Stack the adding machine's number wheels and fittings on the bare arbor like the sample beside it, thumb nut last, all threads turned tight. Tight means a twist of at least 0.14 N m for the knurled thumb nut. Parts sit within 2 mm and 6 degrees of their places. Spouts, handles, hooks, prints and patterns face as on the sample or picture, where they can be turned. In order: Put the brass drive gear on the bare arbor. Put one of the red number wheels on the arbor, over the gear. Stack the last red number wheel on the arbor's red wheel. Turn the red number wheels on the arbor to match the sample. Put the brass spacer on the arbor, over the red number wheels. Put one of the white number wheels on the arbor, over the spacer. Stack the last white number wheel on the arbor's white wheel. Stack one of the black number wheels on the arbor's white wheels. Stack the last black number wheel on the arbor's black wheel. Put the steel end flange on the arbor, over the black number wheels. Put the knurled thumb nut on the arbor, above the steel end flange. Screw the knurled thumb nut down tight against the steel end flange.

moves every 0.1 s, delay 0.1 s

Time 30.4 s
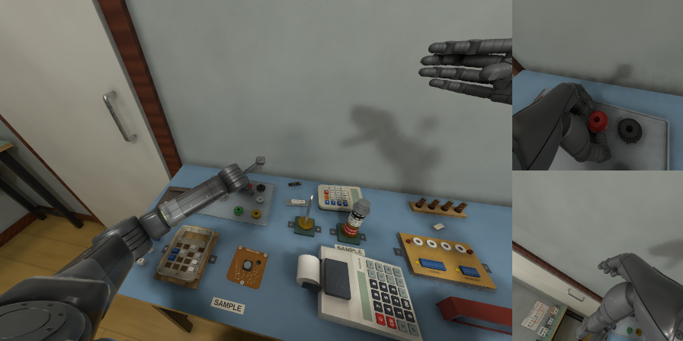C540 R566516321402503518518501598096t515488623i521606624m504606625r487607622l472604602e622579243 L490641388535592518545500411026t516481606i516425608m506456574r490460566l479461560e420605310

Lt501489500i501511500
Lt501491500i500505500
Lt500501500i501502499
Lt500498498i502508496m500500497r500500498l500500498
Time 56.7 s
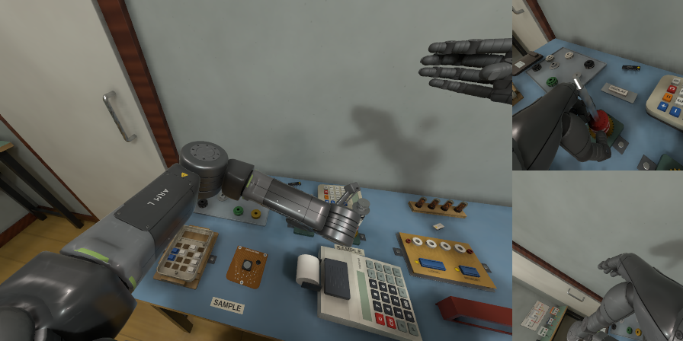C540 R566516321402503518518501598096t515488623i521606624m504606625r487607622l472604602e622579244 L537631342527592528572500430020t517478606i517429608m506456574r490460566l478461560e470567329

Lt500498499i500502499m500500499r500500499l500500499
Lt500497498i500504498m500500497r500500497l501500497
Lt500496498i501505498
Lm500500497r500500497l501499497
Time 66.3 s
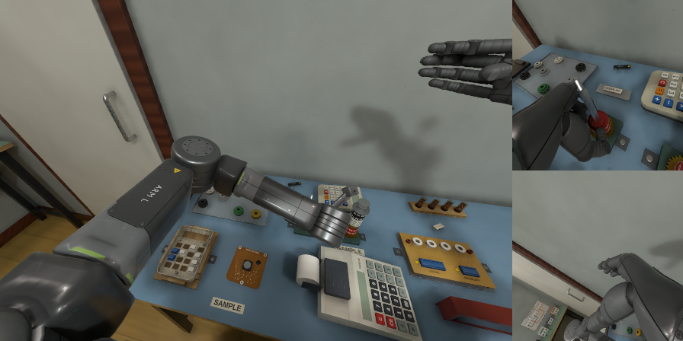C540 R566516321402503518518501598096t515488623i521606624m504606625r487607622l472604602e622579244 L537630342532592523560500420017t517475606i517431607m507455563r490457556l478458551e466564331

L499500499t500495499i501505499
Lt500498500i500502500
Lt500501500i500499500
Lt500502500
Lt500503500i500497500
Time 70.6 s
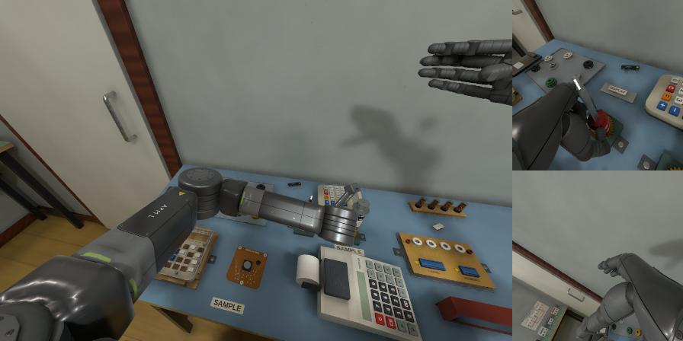C540 R566516321402503518518501598096t515488623i521606624m504606625r487607622l472604602e622579244 L537631342528592527570500429017t517475607i517431607m507455563r490459557l478459551e466581327

L498498501501515500500
L498498501500519499500
L498498500500520499500
L498498500500520500500e478490506
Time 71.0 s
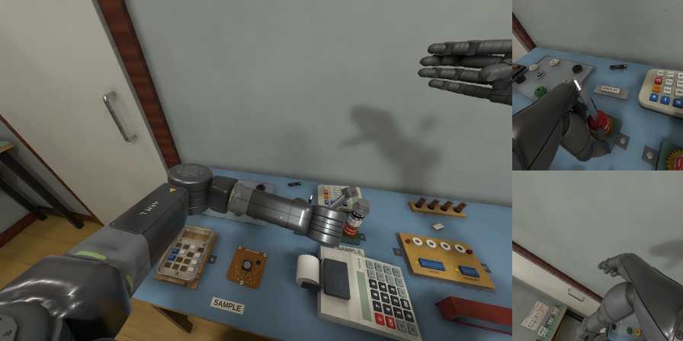C540 R566516321402503518518501598096t515488623i521606624m504606625r487607622l472604602e622579244 L537630342535592519547500412017t517475607i517431607m507455563r490458556l478458551e458579329

L498499501500519500500
L499499501500519500500
L499499501500520500500
L499499501500520499500e477490502
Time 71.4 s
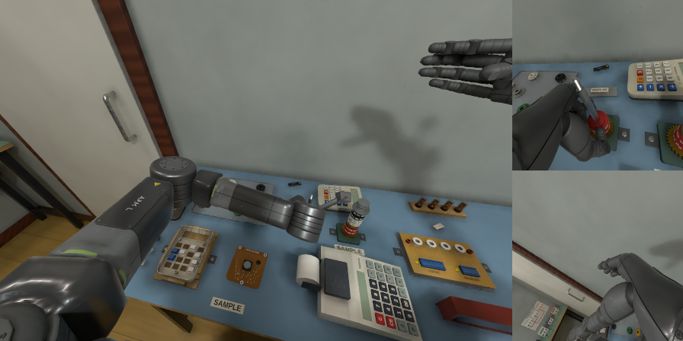C540 R566516321402503518518501598096t515488623i521606624m504606625r487607622l472604602e622579244 L538630342538592508520500402017t517475607i517431607m507455563r490458556l478458551e449576331

L498499501500519499500
L498499501500519500500
L499499501500520500500
L499499501500520500500
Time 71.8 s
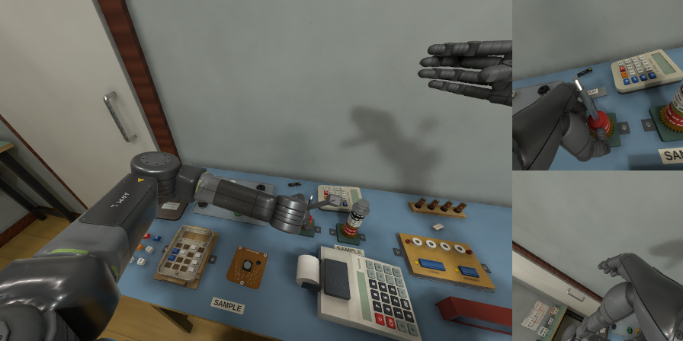C540 R566517321402503518518501598096t515488623i521606624m504606625r487607622l472604602e622579244 L538631342539592497491500400017t517475607i517431607m507455563r490458556l478458551e441572331

L499499501500519499500
L499499501500519499500e485489500
L499499501500519500500
L499499501500519500500
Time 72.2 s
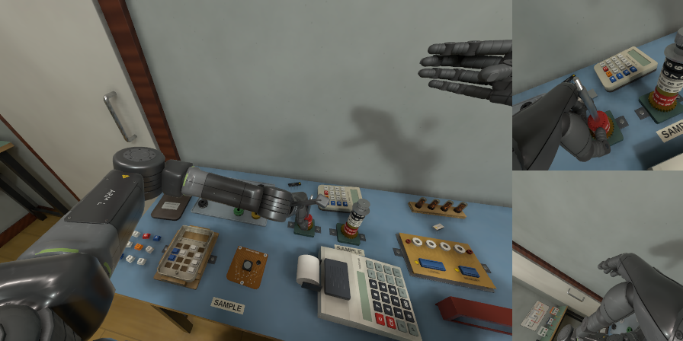C540 R566516321402503518518501598096t515488623i521606624m504606625r487607622l472604602e622579244 L538631342537592487467500406017t517475607i517431607m507455563r490458556l478458551e434568331

L500499501500520500500
L500499501500520500500
L499499501499519500500
L499499500499519500500
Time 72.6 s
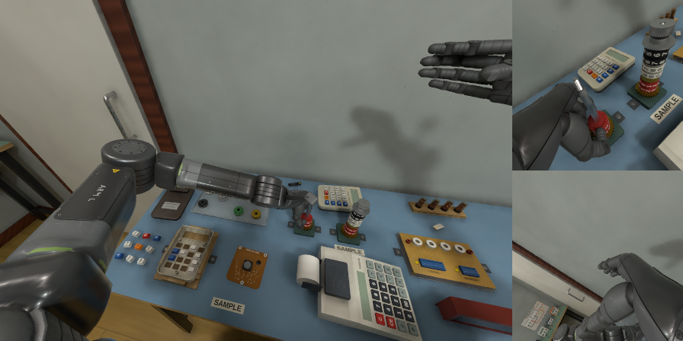C540 R566516321402503518518501598096t515488623i521606624m504606625r487607622l472604602e622579244 L538631342531592475438500421017t517475607i517431607m507455563r490458556l478458551e432563332

L500499500500520500500e507477503
L500499500500520500500
L500499500500519500500
L500499501500519500500t500493497i501505499r499499499
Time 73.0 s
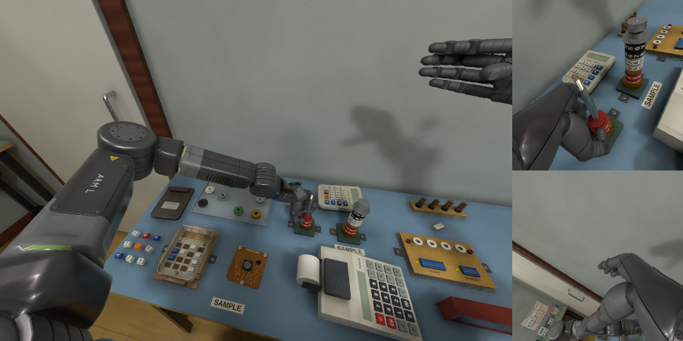C540 R566516321402503518518501598096t515488623i521606624m504606625r487607622l472604602e622579243 L537630341524592468421499439017t517475607i517431607m507455563r490458556l478458551e435554332

L500499501500519500500
L500499500500520499500
L500499500500521499500
L501499500500521500500
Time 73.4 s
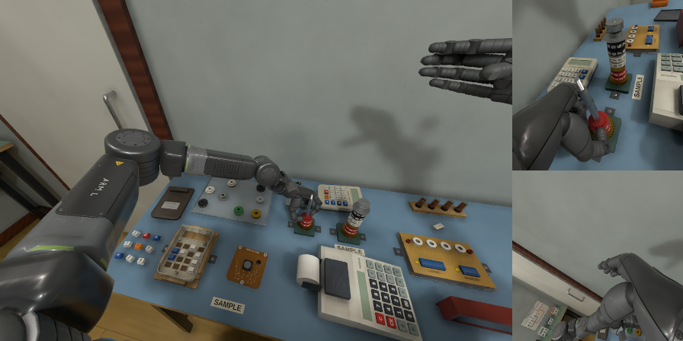C540 R566516321402503518518501598096t515488623i521606624m504606625r487607622l472604602e622579244 L538630342514592463407500464017t518475607i518431607m507455563r490457556l478458551e436563332

L501499499500520500500
L501499499500519500500
L501499499500520500500
L501499499500520500500
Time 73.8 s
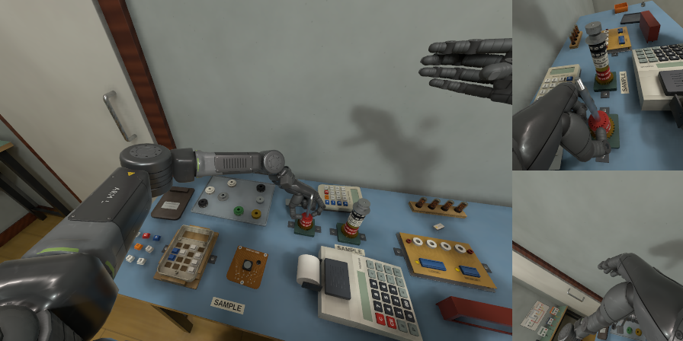C540 R566516321402503518518501598096t515488623i521606624m504606625r487607622l472604602e622579244 L538630342503592461400500492017t518475607i518431607m507455563r490457556l478458551e442569332

L501499499500520500500e525505500
L501499499500520500500
L501499499500520501500
L500499498500520501500
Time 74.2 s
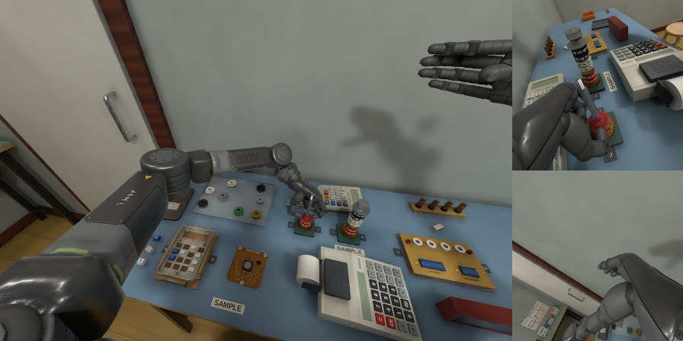C540 R566516321402503518518501598096t515488623i521606624m504606625r487607622l472604602e622579243 L538630342492592461402500520017t518475607i518432607m507455563r490457556l478458551e452572332

L500499498500520501500
L501499498500521500500
L501499498500521500500
L500500498500520501500
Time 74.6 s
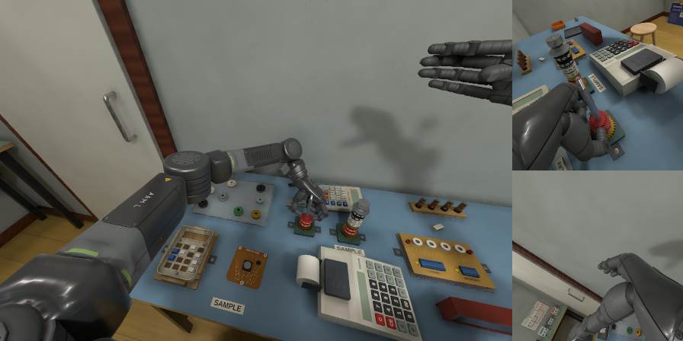C540 R566516321402503518518501598096t515488623i521606624m504606625r487607622l472604602e622579243 L538630342482592465412501548017t518475607i518431608m507455563r490457556l478458551e465573330

L500499498500520501500
L500500498500520501500
L500500497500519501500
L499500497500513501500
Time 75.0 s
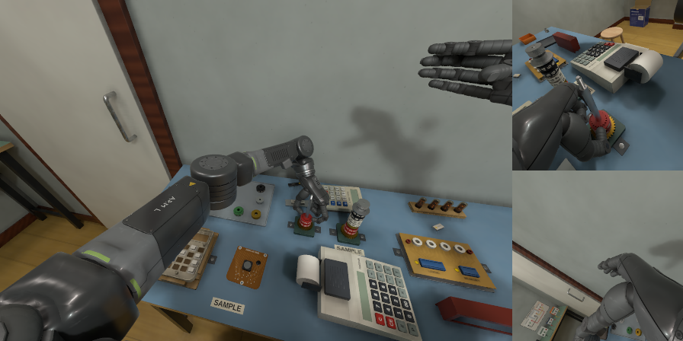C540 R566516321402503518518501598096t515488623i521606624m504606625r487607622l472604602e622579243 L538630342472592473430500572017t518475606i518431607m507455563r490457556l478458551e480572325

hold
hold
hold
hold
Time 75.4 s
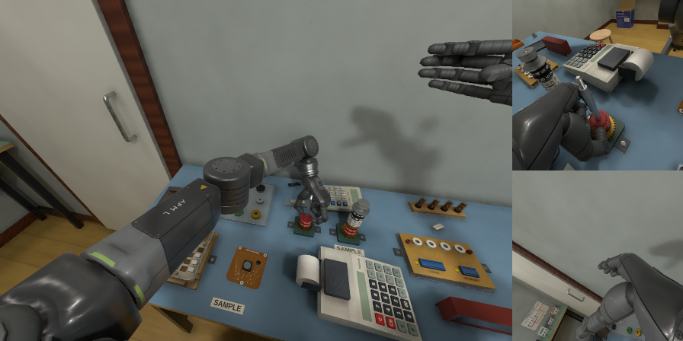C540 R566516321402503518518501598096t515488623i521606624m504606625r487607622l472604602e622579243 L537630342471592473432500573017t518475606i518431607m507455563r490457556l478458551e483572323

hold
Lt500496499i500503499
Lt501500500i500501500
Lt500501500i500499500
Lt500502500i500498500
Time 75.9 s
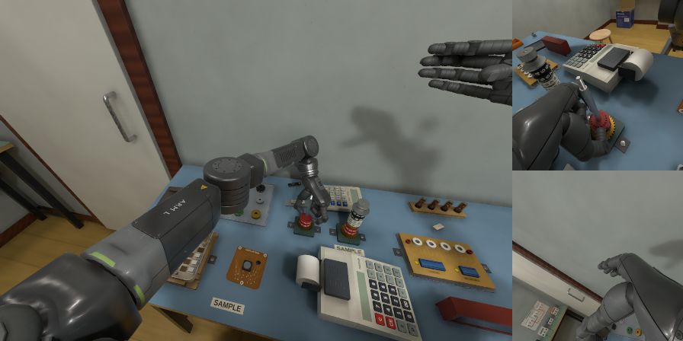C540 R566516321402503518518501598096t515488623i521606624m504606625r487607622l472604602e622579243 L537631342471592473432500573018t518476607i518431607m507455563r490457556l478458551e483572323

Lt499503500i500497500
Lt499503500i500496500
Lt499503500m500501502r500501502l500501501
Li499498500m500501506r500502504l501502503
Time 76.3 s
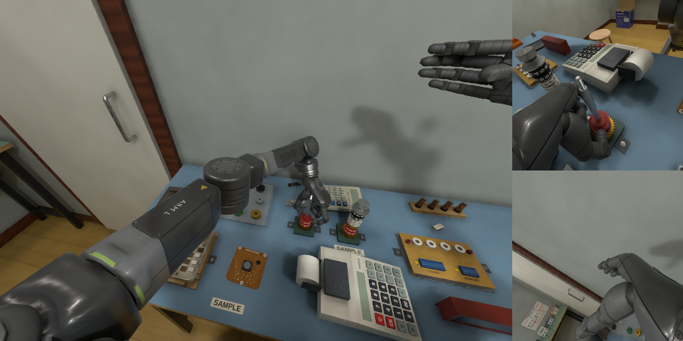C540 R566516321402503518518501598096t515488623i521606624m504606625r487607622l472604602e622579243 L537631341471592473432500573023t517479606i518427607m507456563r490457556l478458551e483572323

Li499499500m500502507r500501503l501502506
Lm500500506r500501506l500501504
Lm500500505l500500502
Lr500501505l500500502
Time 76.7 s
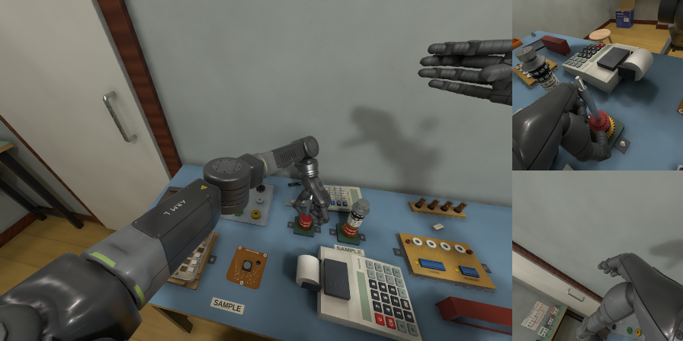C540 R566516321402503518518501598096t515488623i521606624m504606625r487607622l472604602e622579243 L537631341471592473432500573024t517480606i517426607m507457572r490459563l478460556e483572323

Lm500500502r500500502
Lr500500502
Ll501500501
L498499499500496500500t500501500i500499500m500500501
L498500499500488500500
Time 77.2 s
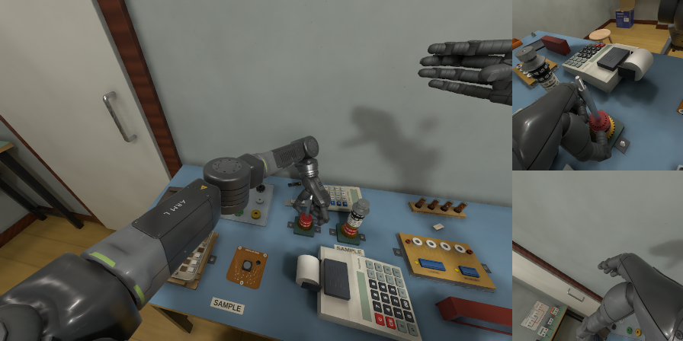C540 R566516321402503518518501598096t515488623i521606624m504606625r487607622l472604602e622579243 L537631341471592473431500573024t517480606i517426607m507457574r490460566l478460558e482572324

L497500500500482500500l500501501e463499514
L497499500500480499500
L498498500500480499500
L499498499500480500500
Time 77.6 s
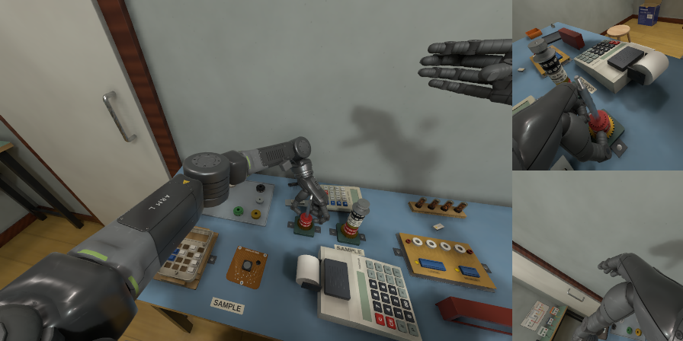C540 R566516321402503518518501598096t515488623i521606624m504606625r487607622l472604602e622579243 L537631341479592467415500553025t517481606i517425607m507457574r490460566l478461559e466572329

L498499499500480500500
L498499500500480499500
L498499500500480499500e472496504
L498499500500481500500
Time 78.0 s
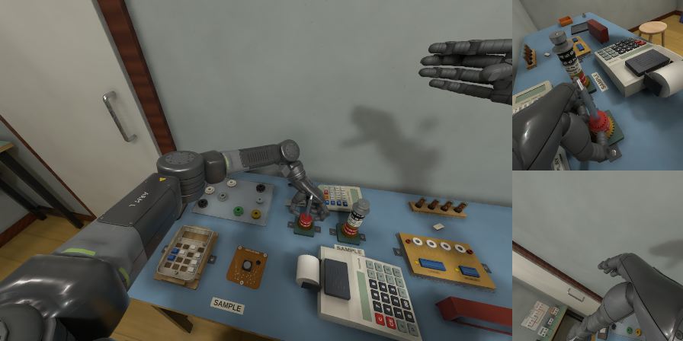C540 R566516321402503518518501598096t515488623i521606624m504606625r487607622l472604602e622579243 L537631341489592462404500526025t517481606i517425607m507457574r490460566l478461559e453572331

L497499500500481500500
L498499499500480500500
L498499499500480499500
L498499500500481499500
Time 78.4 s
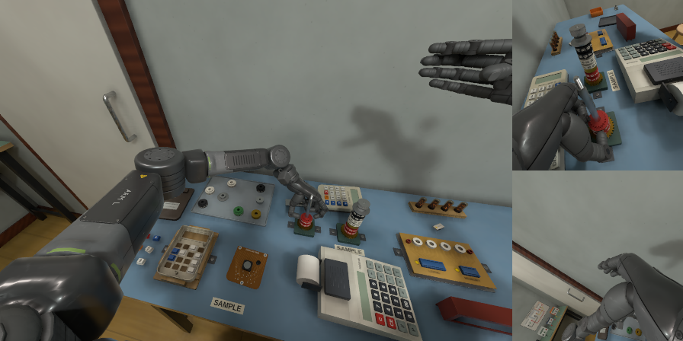C540 R566516321402503518518501598096t515488623i521606624m504606625r487607622l472604602e622579243 L538631341500592460400499498025t517481606i517425607m507457574r490460566l478461559e443570332

L498499500500485500500
L499498499
L499499499500498500500
hold
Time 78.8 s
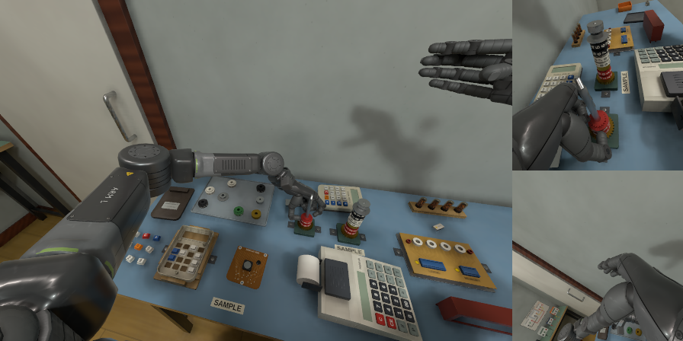C540 R566516321402503518518501598096t515488623i521606624m504606625r487607622l472604602e622579243 L537631341507592461402500481025t517481606i517425607m507457574r490460566l478461559e439568332

Lt500495500i500505500
Lt501489500i501511500
Lt500499500i500501500
Lt500498499i500501499m500500498r500500498l501499498
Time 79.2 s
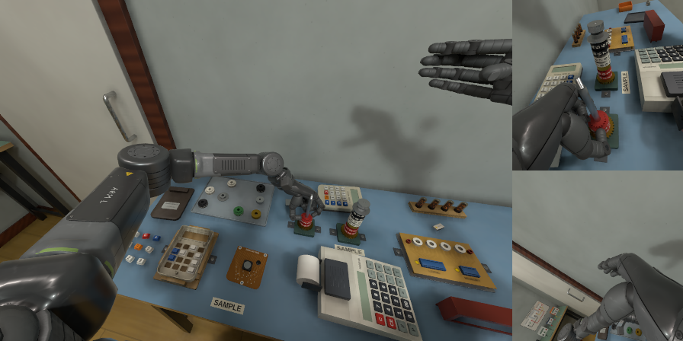C540 R566516321402503518518501598096t515488623i521606624m504606625r487607622l472604602e622579243 L537631341508592461402500481018t517476607i517430608m507457574r490460566l478461559e439568332

L500499499t500496498i501503498m500500497r500500497
Lt500494498i501506498m500500497r500500497l501499497
Lt500494498m500500497r500500497
Lm500500497r500500497l501500498
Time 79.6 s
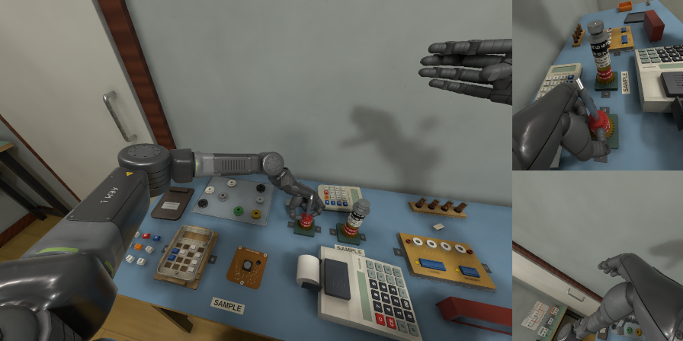C540 R566516321402503518518501598096t515488623i521606624m504606625r487607622l472604602e622579243 L538631341507592461402500481017t517476606i517431607m507457570r490460562l479460556e439568332

Li501506498m500500497r500500497l500500498
Lm500500497r500500497l500500498
Lm500500497l500500498
Lm500500497r500499497l500499498
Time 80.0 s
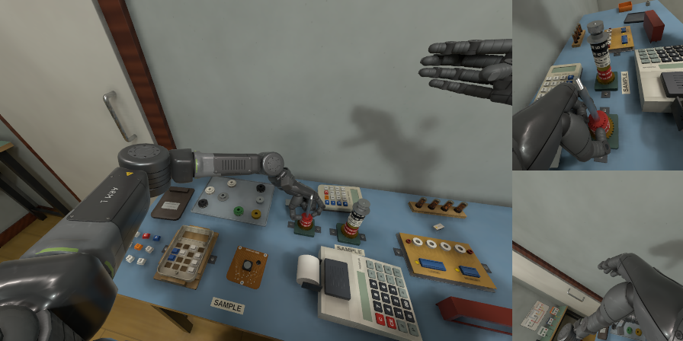C540 R566516321402503518518501598096t515488623i521606624m504606625r487607622l472604602e622579243 L538631341508592461402500481017t517476606i517431607m507457566r490460559l479460553e439568332

hold
Lm500499498l500499498
hold
L499499499500503500500m500499498r500499499l500499499
L500498499500509500500
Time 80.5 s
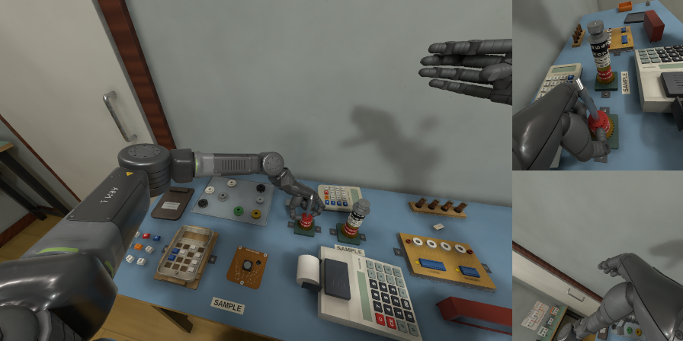C540 R566516321402503518518501598096t515488623i521606624m504606625r487607622l472604602e622579243 L538631341507592461402500481017t517476606i517431607m507456564r490459557l478459551e439568332

L500498499500513500500
L500498499500514500500t501494498r500499499
L500499499500511500500e513501501
hold
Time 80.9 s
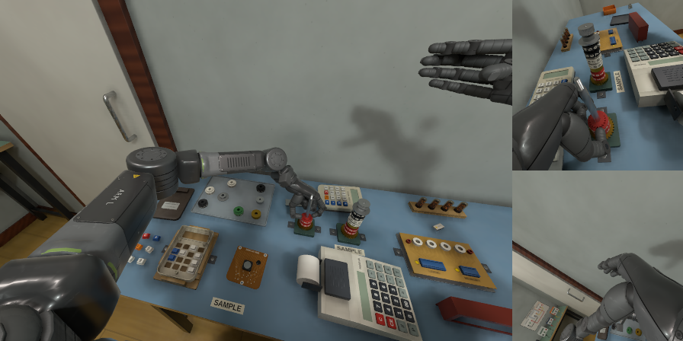C540 R566516321402503518518501598096t515488623i521606624m504606625r487607622l472604602e622579243 L537630341500592460400500499017t517475606i517431607m507455563r490458556l478458551e444570332

hold
L499500499
Lt500497499i500503499
Lt500501500i500501500
Li500499500
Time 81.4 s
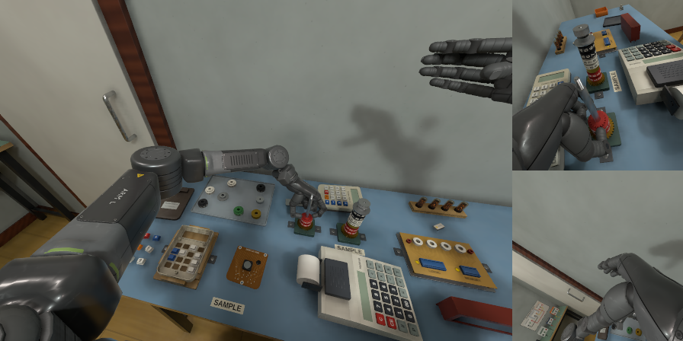C540 R566516321402503518518501598096t515488623i521606624m504606625r487607622l472604602e622579243 L537630341499592460400500501018t518476606i517431607m507455563r490457556l478458551e445570332

Lt500502500i500498500
Lt500503500i500497500
L499499500t500503500i500497500
Lt499503500i499497500m500501505r500502503l500500502
Lm500501506r500502506l501502505
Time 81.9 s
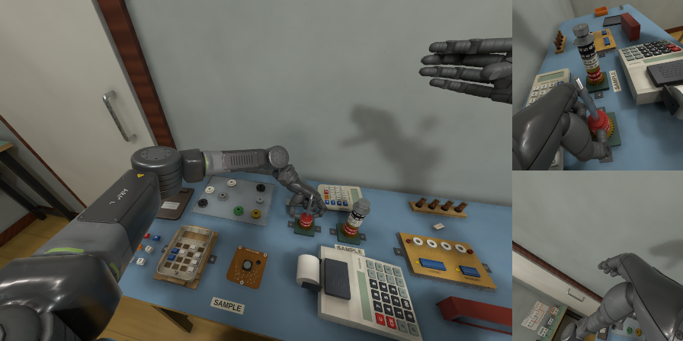C540 R566516321402503518518501598096t515488623i521606624m504606625r487607622l472604602e622579243 L537631341499592460400500501023t518479606i517428607m507455563r490458556l478458551e445570332

Lm500500507r500501505l501503505
Li500499501m500500506r500500503l501502504
Lm500500505r500500502l500500503
Lr500500502l500500502
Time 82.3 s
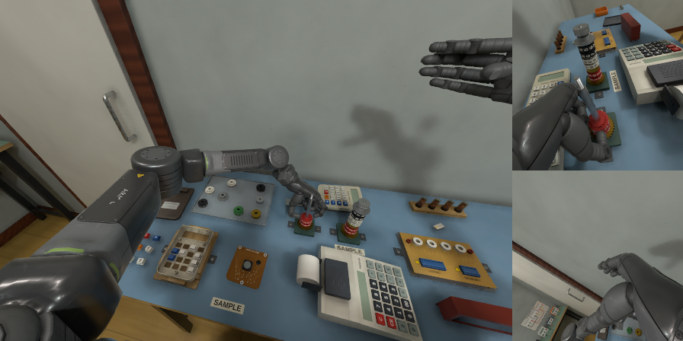C540 R566516321402503518518501598096t515488623i521606624m504606625r487607622l472604602e622579243 L537630341499592460400500501024t517481606i516426608m507456572r490459562l479461557e445570332

Lr500500502l500500502
L499499499500498500500r500500502
L499498499500492500500r500500502
L499498499500488500500
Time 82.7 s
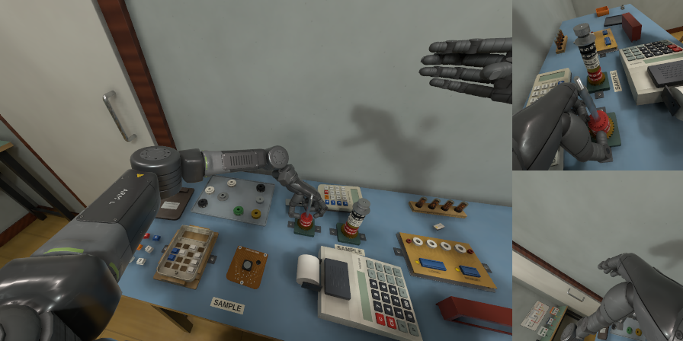C540 R566516321402503518518501598096t515488623i521606624m504606625r487607622l472604602e622579243 L537630341501592460400500496025t517481606i517426608m507456574r490459565l478461559e443569332

L498499500500487500500r500500501
L498499500500487500500
L498499499500486500500
L499498499500489499500
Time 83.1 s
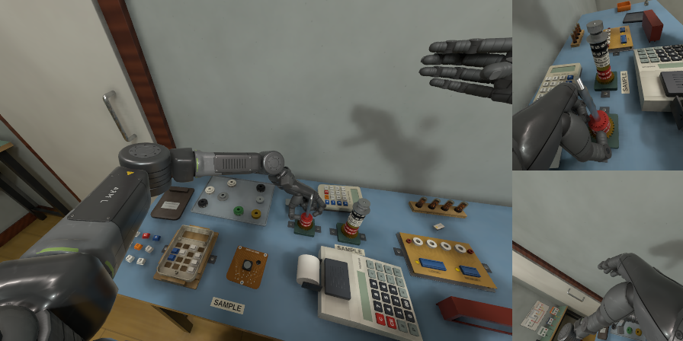C540 R566516321402503518518501598096t515488623i521606624m504606625r487607622l472604602e622579243 L537630341510592461403500475025t517481606i517426608m507456574r490459566l478461559e438567332

hold
hold
hold
Lt500495500i500506500
Lt501490500i501511500
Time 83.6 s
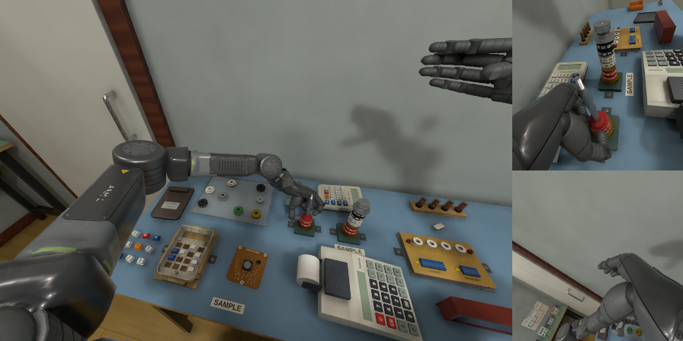C540 R566516321402503518518501598096t515488623i521606624m504606625r487607622l472604602e622579243 L537630341511592461404500472023t517480606i517427608m507456574r490459566l478461559e437566332

Lt500499500i500502499
Lt500496499i501503498m500500498r500500498l500500499
Lt500492497i501507496m500500497r500500497l501500497
Lt501490497i502508497m500500497
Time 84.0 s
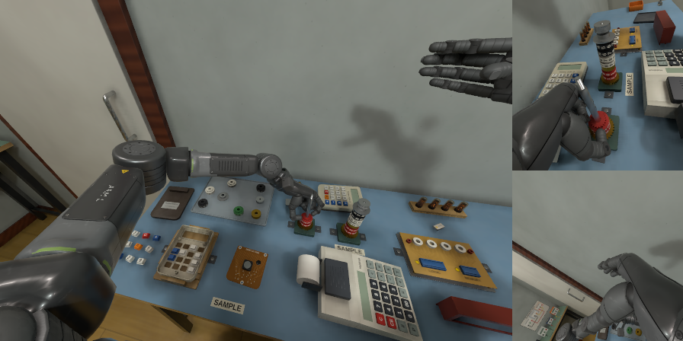C540 R566516321402503518518501598096t515488623i521606624m504606625r487607622l472604602e622579243 L538630341511592461404500473018t517477607i517431607m507456572r490459564l479461558e437566332

Lt501489496i502510496m500500497r500500497l501499498
Lt501488496m500500497r500500497l500500498
Lm500500497l500500498
Lm500500497r500500497l500500498
hold
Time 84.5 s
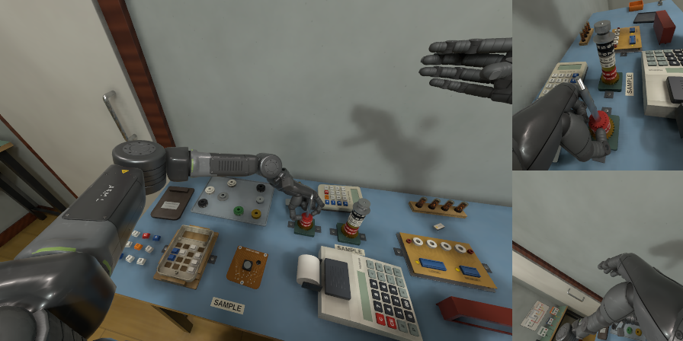C540 R566516321402503518518501598096t515488623i521606624m504606625r487607622l472604602e622579243 L537630341511592461404500473018t517476607i517431607m507456568r491460560l479460554e437566332

Lm500500497r499499497l500499498
hold
hold
L500499499501507500500i501511497m500499498r500499499l500499499
L500498499501514500500
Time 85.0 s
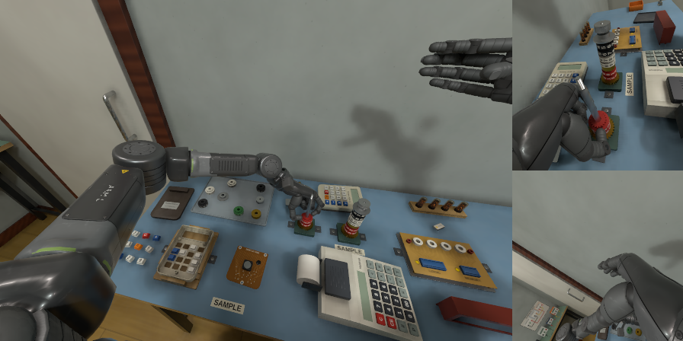C540 R566516321402503518518501598096t515488623i521606624m504606625r487607622l472604602e622579243 L537630341510592461403500476018t517476607i517431607m507456564r490459557l478459552e438567332

L500498499500511500500
Lr500499499l500500499
L500499499500501500500
hold
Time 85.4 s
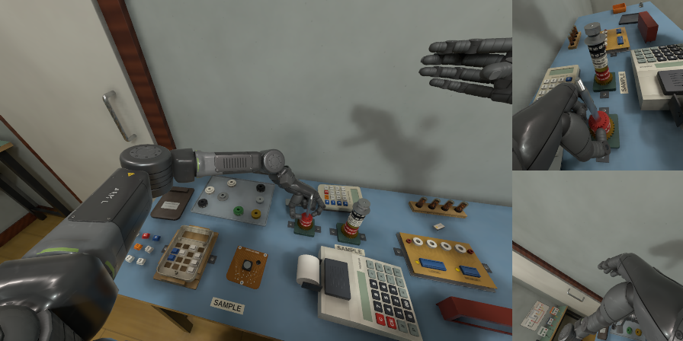C540 R566516321402503518518501598096t515488623i521606624m504606625r487607622l472604602e622579243 L537630341505592461401500486018t517476607i517431608m507455563r490457556l478458551e440569332

hold
Lt501491497i502508497
Lt500497499i500503499
Lt500501500i500499500
Lt500502500
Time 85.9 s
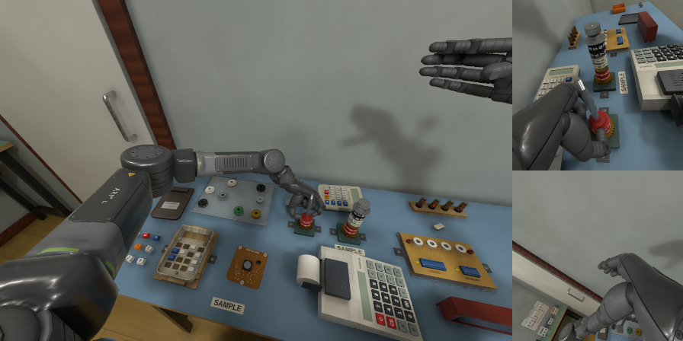C540 R566516321402503518518501598096t515488623i521606624m504606625r487607622l472604602e622579243 L538630341506592460401500486019t517477607i517431608m507455563r490457556l478458551e440569332

Lt500502500i500497500
L499499499t500503500i500496500m500500501r500500501l500500501
Li499496500m500501505r500503503
Lm500502507r500502506l501502505
